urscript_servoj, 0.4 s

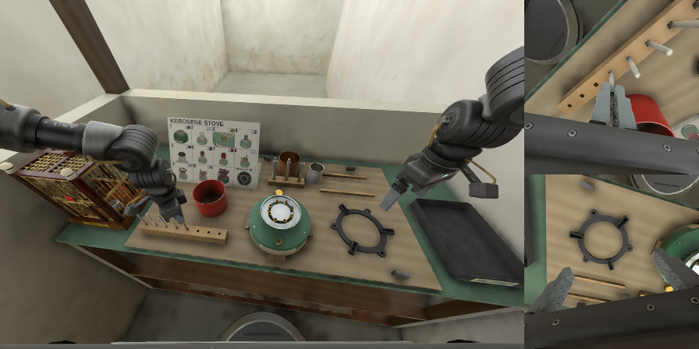R joints 137 53 -124 130 -77 23 141, 400 -360 293, 1 0 -100, -34 94 0, 110. L joints 110 37 -126 123 -62 1 110, 439 272 136, 0 0 -100, 87 48 0, 6. Torso joints 752. Base. Head 0 45. Camera 132 0 650, 70 0 -71, 0 -100 0
servoj([2.3932, 0.9320, -2.1616, 2.2750, -1.3512, 0.4082, 2.4664]) # right
rq_move(0) # right
servoj([1.9239, 0.6538, -2.1968, 2.1509, -1.0803, 0.0251, 1.9198]) # left
rq_move(241) # left
set_torso([0.752])
set_base([0.000, 0.000, 0.0000])
set_head([-0.0020, 0.7886])

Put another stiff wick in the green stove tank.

servoj([1.9315, 0.6547, -2.1940, 2.1541, -1.0847, 0.0326, 1.9224]) # left
rq_move(255) # left
set_base([0.000, 0.000, -0.0003])
